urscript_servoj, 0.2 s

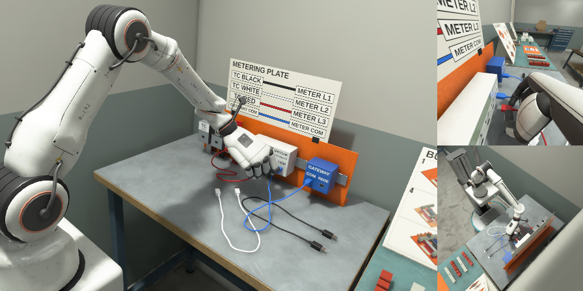R joints -6 34 95 -76 62 139, 752 -100 76, 49 -9 -87, -19 -98 -1, 2, tips 25 49 155, 26 81 157, 9 64 89, -14 61 79, -31 60 72. Torso joints 512. Base. Camera -101 -543 596, 72 55 -42, 63 -77 8
servoj([-0.0981, 0.5988, 1.6582, -1.3326, 1.0744, 2.4342])
rq_move(251)
set_thumb([0.025, 0.049, 0.155])
set_index([0.026, 0.081, 0.157])
set_middle([0.009, 0.064, 0.089])
set_ring([-0.014, 0.061, 0.079])
set_little([-0.031, 0.060, 0.072])
set_torso([0.512])
set_base([0.000, 0.000, 0.0000])

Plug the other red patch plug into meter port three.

servoj([-0.0949, 0.6148, 1.6287, -1.3274, 1.0712, 2.4163])
rq_move(255)
set_thumb([0.025, 0.057, 0.152])
set_index([0.027, 0.073, 0.154])
set_ring([-0.015, 0.061, 0.079])
set_little([-0.031, 0.059, 0.072])
set_base([0.000, 0.000, 0.0001])
